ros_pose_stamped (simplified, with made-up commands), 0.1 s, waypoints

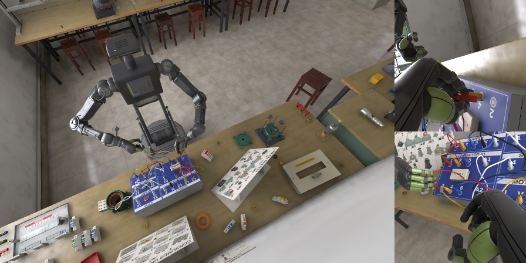R 412 -138 939, -15 78 -60, 98 17 -3, 12, tips 17 28 106, 17 66 108, 6 43 74, -10 40 66, -22 40 60. L 558 71 897, 57 -51 -64, 72 69 9, 1, tips 15 -38 123, 22 -58 126, 4 -51 125, -12 -48 122, -28 -50 109. Base. Camera 1087 5 2018, -48 18 -86, 42 90 -4
right_pose: {position: {x: 0.4115, y: -0.1377, z: 0.9387}, orientation: {x: -0.580, y: -0.683, z: -0.277, w: 0.348}}
right_gripper: {position: 0.0119}
right_thumb: {thumb_x: 0.0173, thumb_y: 0.0277, thumb_z: 0.1060}
right_index: {index_x: 0.0173, index_y: 0.0659, index_z: 0.1079}
right_middle: {middle_x: 0.0062, middle_y: 0.0433, middle_z: 0.0740}
right_ring: {ring_x: -0.0098, ring_y: 0.0401, ring_z: 0.0657}
right_little: {little_x: -0.0218, little_y: 0.0395, little_z: 0.0596}
left_pose: {position: {x: 0.5576, y: 0.0713, z: 0.8973}, orientation: {x: 0.373, y: 0.826, z: -0.130, w: 0.403}}
left_gripper: {position: 0.0012}
left_thumb: {thumb_x: 0.0145, thumb_y: -0.0384, thumb_z: 0.1234}
left_index: {index_x: 0.0219, index_y: -0.0583, index_z: 0.1264}
left_middle: {middle_x: 0.0041, middle_y: -0.0509, middle_z: 0.1250}
left_ring: {ring_x: -0.0125, ring_y: -0.0483, ring_z: 0.1217}
left_little: {little_x: -0.0275, little_y: -0.0498, little_z: 0.1094}
base: {forward: 0.0000, left: 0.0000, turn_left: 0.000}

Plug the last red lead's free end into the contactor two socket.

right_pose: {position: {x: 0.4104, y: -0.1424, z: 0.9373}, orientation: {x: -0.573, y: -0.691, z: -0.272, w: 0.347}}
right_gripper: {position: 0.0125}
right_thumb: {thumb_x: 0.0172, thumb_y: 0.0277, thumb_z: 0.1060}
right_index: {index_x: 0.0177, index_y: 0.0663, index_z: 0.1071}
right_middle: {middle_x: 0.0062, middle_y: 0.0433, middle_z: 0.0741}
right_ring: {ring_x: -0.0098, ring_y: 0.0400, ring_z: 0.0657}
right_little: {little_x: -0.0216, little_y: 0.0395, little_z: 0.0597}
left_pose: {position: {x: 0.5614, y: 0.0708, z: 0.8910}, orientation: {x: 0.373, y: 0.825, z: -0.127, w: 0.404}}
left_gripper: {position: 0.0000}
left_thumb: {thumb_x: 0.0161, thumb_y: -0.0510, thumb_z: 0.1187}
left_index: {index_x: 0.0207, index_y: -0.0470, index_z: 0.1221}
left_middle: {middle_x: 0.0046, middle_y: -0.0484, middle_z: 0.1238}
left_little: {little_x: -0.0277, little_y: -0.0507, little_z: 0.1094}
base: {forward: 0.0000, left: 0.0005, turn_left: 0.000}
